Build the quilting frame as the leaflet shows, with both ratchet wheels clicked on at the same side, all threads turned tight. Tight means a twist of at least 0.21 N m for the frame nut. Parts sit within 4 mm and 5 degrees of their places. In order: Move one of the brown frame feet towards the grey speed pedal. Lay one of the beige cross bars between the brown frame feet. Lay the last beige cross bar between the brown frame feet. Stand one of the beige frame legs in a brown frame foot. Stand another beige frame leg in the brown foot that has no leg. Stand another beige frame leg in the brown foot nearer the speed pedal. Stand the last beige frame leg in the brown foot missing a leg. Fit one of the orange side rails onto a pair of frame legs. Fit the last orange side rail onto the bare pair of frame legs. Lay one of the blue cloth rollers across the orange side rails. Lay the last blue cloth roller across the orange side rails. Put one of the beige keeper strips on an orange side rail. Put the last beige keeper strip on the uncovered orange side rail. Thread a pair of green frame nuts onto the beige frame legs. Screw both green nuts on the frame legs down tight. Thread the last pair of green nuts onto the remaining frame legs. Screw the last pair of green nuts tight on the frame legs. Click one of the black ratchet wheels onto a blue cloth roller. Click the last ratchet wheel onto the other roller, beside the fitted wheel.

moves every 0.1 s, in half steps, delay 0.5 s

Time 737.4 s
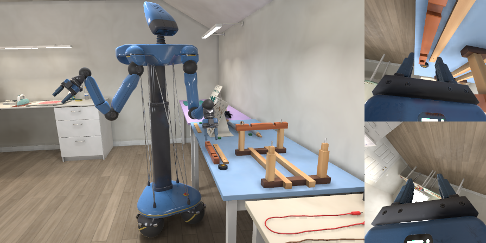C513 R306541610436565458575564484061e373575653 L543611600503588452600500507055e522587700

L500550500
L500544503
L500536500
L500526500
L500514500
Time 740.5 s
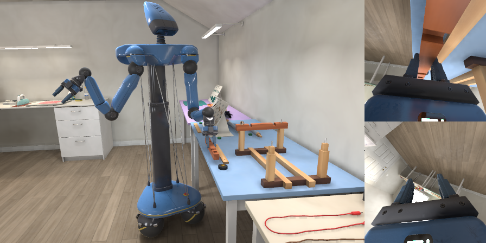C513 R306541610436565458575564484061e373575653 L543622600503588452600500506032e521588704

L455434475498468496500
L455436475498468496500
L455440478498470496500
L464450483498478496500
L476464488498484496500
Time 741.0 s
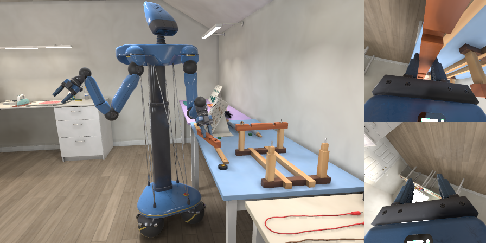C513 R306541610436565458575564484061e373575653 L536604595518587454595496530032e519586695

L488482495
L497494500
hold
hold
hold
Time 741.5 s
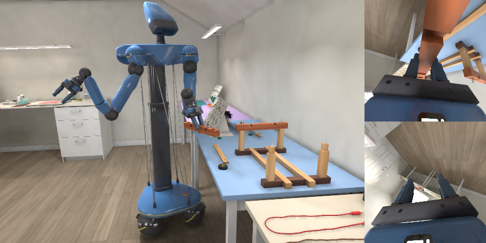C513 R306541610436565458575564484061e373575653 L524588589533585460584493554032e512580681

hold
hold
L500500500
hold
hold
hold
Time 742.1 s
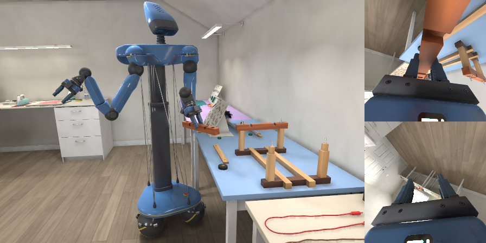C513 R306541610436565458575564484061e373575653 L524587589534585460583493556032e511579679

B501499500
B503498502
B506496506
B510494509
L500500497 B514492512
B517490514
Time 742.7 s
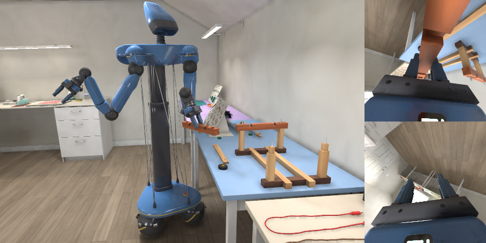C513 R306541610436565458575564484061e373575653 L524587588534585460583493556032e511579679

B519489517
B522487519
B525486522
B528484524
B530483526
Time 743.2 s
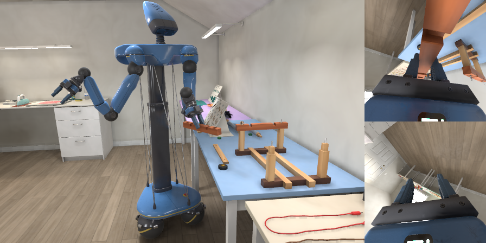C513 R308541601437565457576564486061e374575646 L526587586535585461581493558032e511579676

B533481528
B535480530
B536479532
B538479533
B539478534
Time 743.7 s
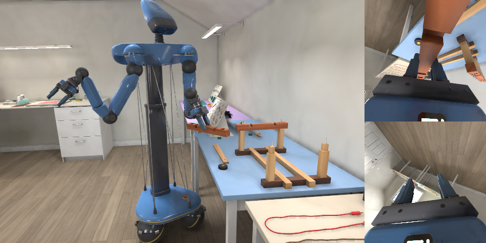C513 R316541575441565452576564492061e379575625 L535587576538585464577493564032e513579665

B540477534
B541477535
B542477536
B542477537
B542476536
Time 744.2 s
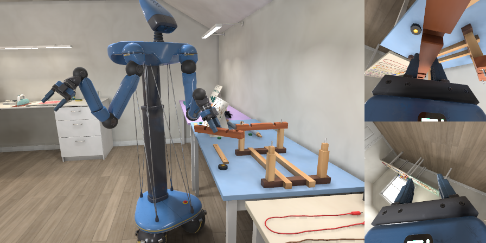C513 R332541536447565445577564501061e388575593 L549587564542585469568493572032e517579650

B542476536
B541477535
B540478535
B539478533
B537479532
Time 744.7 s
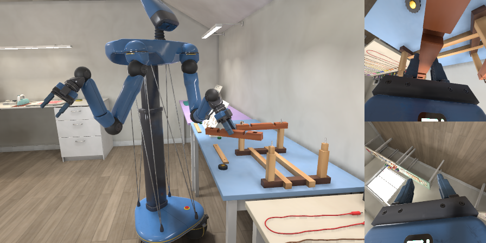C513 R357541494455565439576564512061e405575559 L568587551546585475558493581032e524579632

B536480531
B534481530
B532482528
B529483525
B526484523
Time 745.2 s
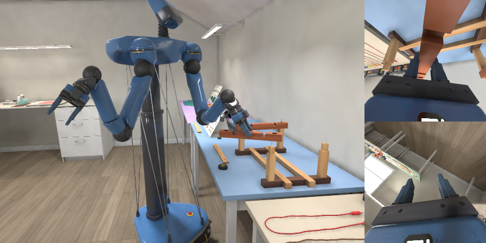C513 R387541457464565433574564522061e425575527 L588587542549585481546492588032e534579616

B524486521
B521488519
B518489516
B515491513
B512493510
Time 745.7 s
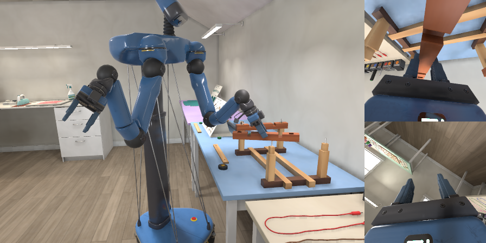C513 R415541429471565429571564530061e445575503 L606587536551585487536493593032e543579604

B509495508
B506497505
hold
hold
hold
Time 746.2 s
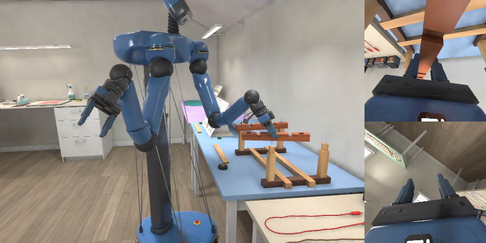C513 R433541414476565428568564535061e458575490 L616587534552585491530493595032e549579597

L504482483498494500500
L513466462498488502500
L521452443499484504500
L525442428497480504500
L524438420494476503500
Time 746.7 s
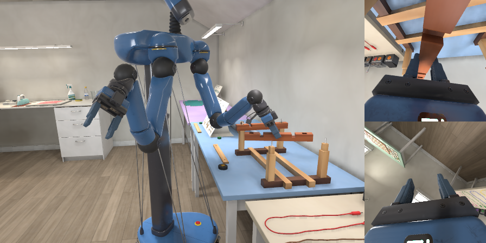C513 R438541411477565427568564536061e462575487 L619587533552585491528493596032e551579595

L524444418494474503500
L521468417494476503500
L516496421494478503500
L509522444494482501500
L504536469496490499500
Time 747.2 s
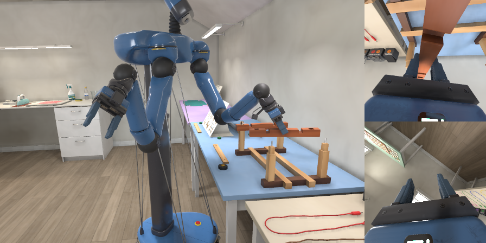C513 R438541411477565427568564536061e462575487 L623578522550586496516495599032e558569582

L500542488
L500536498
L498520502
L498506502
hold
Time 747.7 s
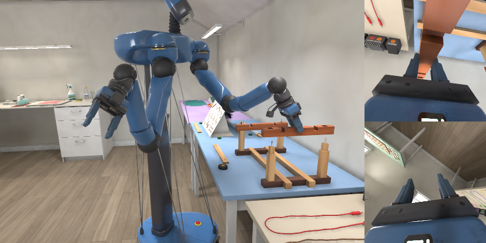C513 R438541411477565427568564536061e462575487 L629573501548588504493499600032e564548565

hold
hold
hold
hold
hold
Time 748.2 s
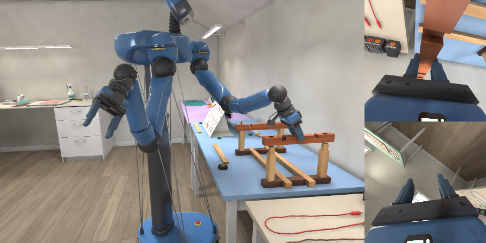C513 R438541411477565427568564536061e462575487 L629580500548587504492500600032e563550565

L500498502
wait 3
L502500500
L506502497
L505504495
L503506496
L502506500
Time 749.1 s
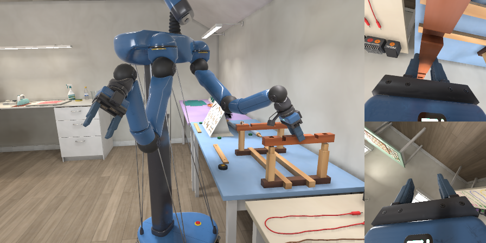C513 R438541411477565427568564536061e462575487 L629581500548587504492500600032e563550565

L500506500
L498508500
L498510500
hold
hold
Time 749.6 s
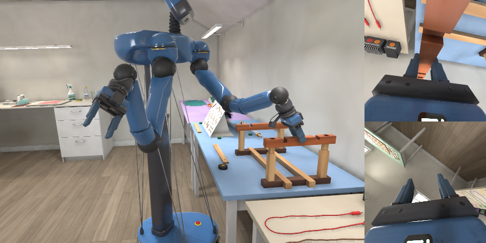C513 R438541411477565427568564536061e462575487 L630582499548587504492500600032e564549565

hold
L500508500
L500520500
L498524502
L498522502
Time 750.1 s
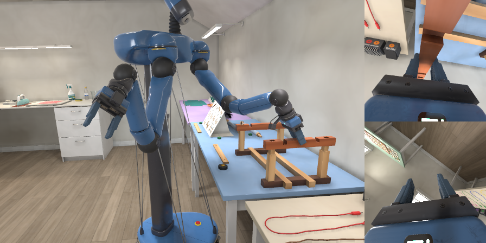C513 R438541411477565427568564536061e462575487 L630584499548587504492500600032e564549565

L500516500
L500512500
L500506500
hold
hold
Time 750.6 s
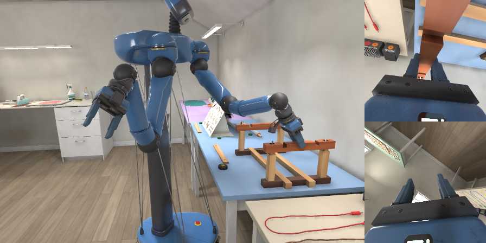C513 R438541411477565427568564536061e462575487 L630589499548587504492500600032e564550566

hold
L502506500500500500520
hold
hold
hold
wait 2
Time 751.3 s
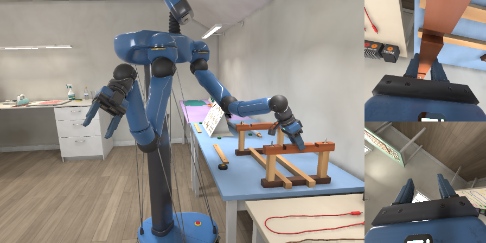C513 R438541411477565427568564536061e462575487 L630591499548588504492500600032e563551566

R512496498500500500494 L498486502
R532494496500498502500 L498462502
R558490493501494504500 L505446509500500498508
R581488488499492506500 L517442526504500499500
R597484485499492508500 L528444549506498499500
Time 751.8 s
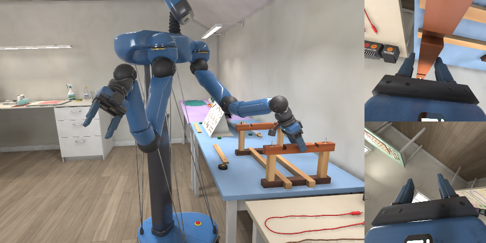C513 R438541411477565427568564536061e462575487 L630592499548588504492500600052e563551566

R603484489499492508500 L541444569508498499500
R603482489499492506500 L547452583510498501500
R601482489499490506500 L548458591510496499500
R600484491501490506500 L546466593510496499500
R600484491501492506500 L546472593510498499500
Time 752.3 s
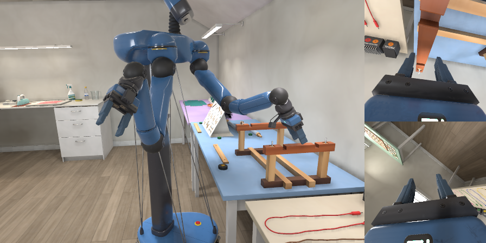C513 R449539409478564426565566538055e468574485 L631581502549587505492499600052e565550566

R600482493501492506500 L549474595508498499500
R602482495501490506500 L547478597508496499500
R602480497501490506500 L545478597510496499500
R601478499501492508500 L543478597510498499500
R599478501501492508500 L539482600508498499500
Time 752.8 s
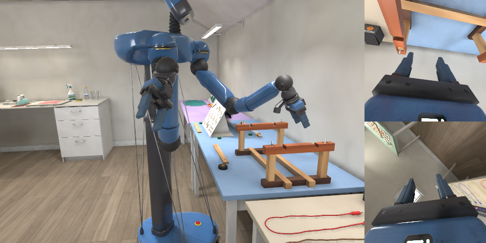C513 R478535406480562424557570543055e485572481 L644569524549586513490491599060e571554574

R599478501501492506500 L537484600508498499500
R599478503503492506500 L535484602508498499500
R596478506503492506500 L531484603508498499500
R581480506503492506500 L527486603510496497500
R561484506502494504500 L524486606510496497500
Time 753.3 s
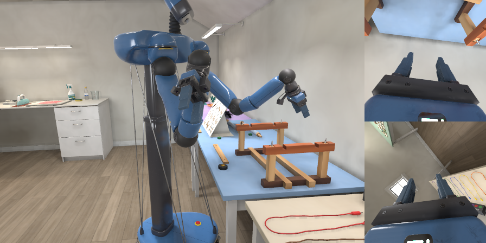C513 R506529404482562424548573548055e503566479 L657562551550584520488483598060e579557584

R537490505 L516488607508498499500
R512496502 L506492608508498499500
L498494607510498497500
R498498500 L490496606510498497500
L482496607510498497500
